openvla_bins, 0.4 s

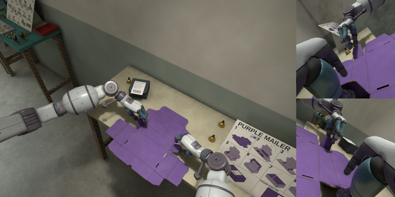R 166 248 1057, -27 27 92, -46 -88 12, 21, tips 21 29 153, 23 86 154, 8 54 93. L -37 127 1155, 39 75 53, -80 -1 60, 21, tips 22 -29 153, 22 -86 155, 8 -54 93. Base. Camera 1809, 3 -66 -75

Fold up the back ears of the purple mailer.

105 110 130 130 106 102 41 129 128 128 128 128 128 128 128 128 148 134 109 127 138 139 39 128 128 128 128 128 128 128 128 128 128 128 128
